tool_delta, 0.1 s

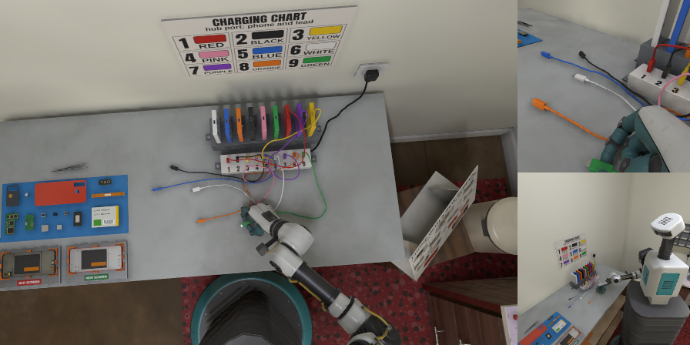R -54 1258 50, -48 85 -20, -42 -3 90, 2, tips 18 34 106, 19 58 108, 6 45 64, -10 43 56, -22 42 51. Base. Camera 2091, -1 99 17, 100 1 0

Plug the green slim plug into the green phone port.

R497530498493499512498t500502499i501497498m500500501r500499501l501499501 B500500500
